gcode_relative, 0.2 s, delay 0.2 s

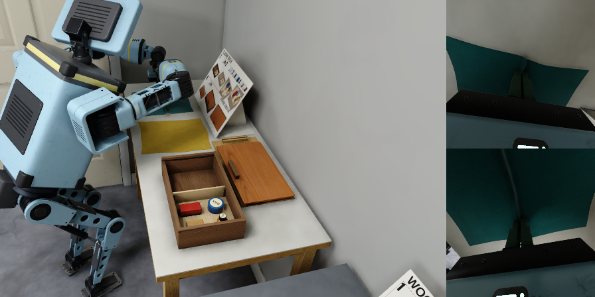R 539 29 14, -1 0 -100, 91 -42 -1, 4. L 618 194 14, -1 0 -100, 90 -43 -1, 2. Base. Camera -420 -1274 920, 60 56 -58, 72 -69 7

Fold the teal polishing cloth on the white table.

T1 G91 G1 X0.2 Y0.4 Z0.3 A0.0 B0.0 C0.0 S0.0
T2 G91 G1 X-0.3 Y0.3 Z0.5 A0.0 B0.0 C0.0 S0.0
